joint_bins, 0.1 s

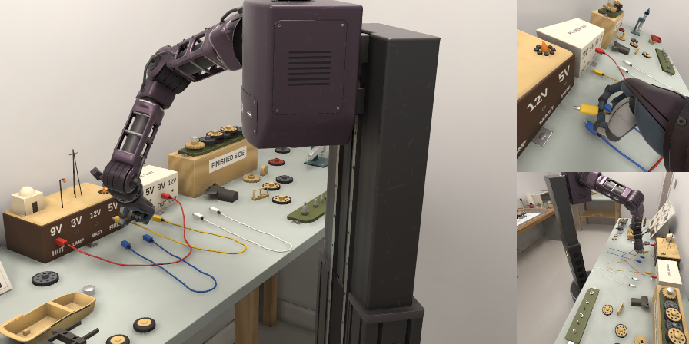R joints 58 61 -116 90 -131 74 22, 318 -451 55, 30 -25 -92, -75 -65 -7, 0, tips 14 29 90, 19 42 91, 6 37 54, -8 34 49, -18 34 44. Torso joints 847. Base. Camera 323 968 664, -21 -92 -32, -98 22 2

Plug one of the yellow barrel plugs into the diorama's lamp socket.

134 124 126 131 132 129 132 0 128 129 128 128 127 128 128 128 128 128 128 128 128 128 128 128 128 128 128
